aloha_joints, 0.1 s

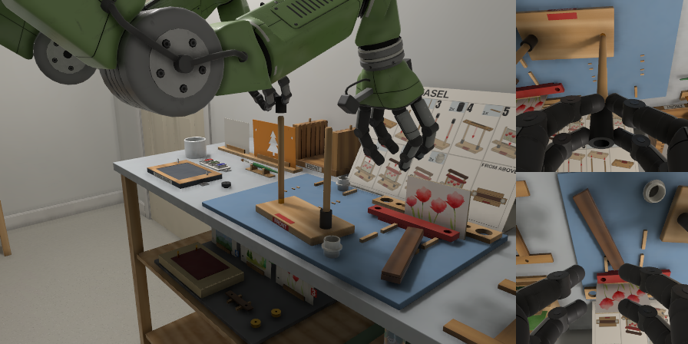R joints 2 -31 69 74 37 -113 -53, 507 -216 212, 34 -2 -94, 4 100 0, 30, tips 18 -23 146, 18 23 147, -18 23 146, -18 -23 146. L joints -12 -28 70 77 38 -116 -51, 522 105 262, 42 -8 -91, 20 98 0, 1, tips 19 11 143, 18 -6 142, -18 -17 145, -18 17 146. Torso joints 794. Base. Camera -61 -593 381, 58 76 -29, 79 -62 -2
[-0.208, -0.492, 1.229, 1.350, 0.670, -2.021, -0.897, 0.01, 0.019, 0.011, 0.143, 0.018, -0.006, 0.142, -0.018, -0.017, 0.145, -0.018, 0.017, 0.146, 0.040, -0.549, 1.212, 1.298, 0.641, -1.968, -0.925, 0.24, 0.018, -0.023, 0.146, 0.018, 0.023, 0.147, -0.018, 0.023, 0.146, -0.018, -0.023, 0.146, 0.794, 0.000, 0.000, 0.000]

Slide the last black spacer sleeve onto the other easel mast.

[-0.208, -0.492, 1.223, 1.351, 0.666, -2.014, -0.901, 0.01, 0.019, 0.010, 0.143, 0.018, -0.007, 0.142, -0.018, -0.006, 0.141, -0.018, 0.005, 0.142, 0.040, -0.548, 1.212, 1.298, 0.641, -1.968, -0.925, 0.24, 0.019, -0.023, 0.147, 0.018, 0.023, 0.147, -0.018, 0.023, 0.146, -0.018, -0.023, 0.146, 0.794, 0.000, 0.000, 0.000]
